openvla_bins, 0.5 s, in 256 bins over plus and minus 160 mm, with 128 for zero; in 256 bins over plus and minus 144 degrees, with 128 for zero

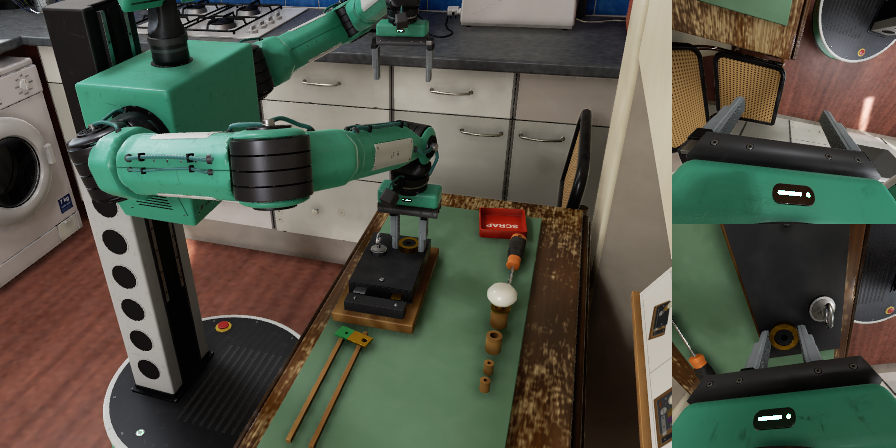R 140 36 1198, 5 86 51, -95 -12 29, 39. L 155 -346 1448, 5 86 51, -95 -11 28, 110. Base. Camera 1469, -5 -86 -51

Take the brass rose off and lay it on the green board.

127 118 123 128 128 128 69 128 128 128 128 128 128 255 128 128 128
